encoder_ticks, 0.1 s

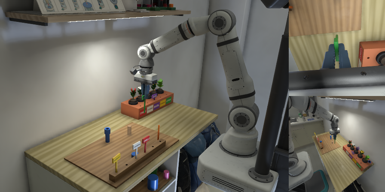R joints -9 15 106 0 59 100, 531 74 188, -1 0 -100, 100 -2 -1, 7. Torso joints 488. Base. Camera -215 1119 665, 55 -76 -35, -80 -59 3
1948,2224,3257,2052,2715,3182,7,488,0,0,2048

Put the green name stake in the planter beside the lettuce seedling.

2019,2235,3236,2042,2724,3122,6,488,0,0,2048
